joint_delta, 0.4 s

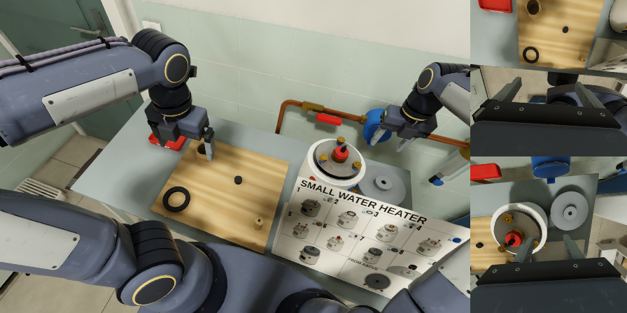R joints 7 41 13 70 -30 73 13, 577 -253 273, 0 0 -100, 0 -100 0, 60. L joints -37 -10 -22 116 -23 80 21, 301 238 383, 0 0 -100, 0 -100 0, 110. Torso joints 589. Base. Head 20 56. Camera 40 24 811, 53 19 -83, 34 -94 0

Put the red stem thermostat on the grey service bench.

R411487506517509530589500 B500500500 E499500
